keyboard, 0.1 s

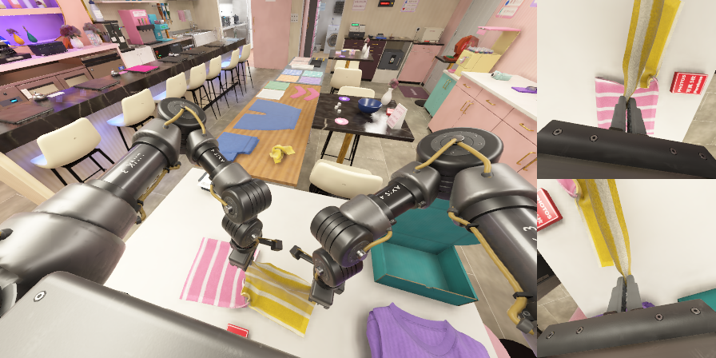R 138 582 139, 0 100 0, 40 0 92, 4. L -60 580 220, 1 100 0, -39 1 -92, 5. Base. Head 15 45. Camera 754, 0 71 71, 100 0 0

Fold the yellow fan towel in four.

R> a5 r6 s6 x4 L> a4 r6 s7 x1
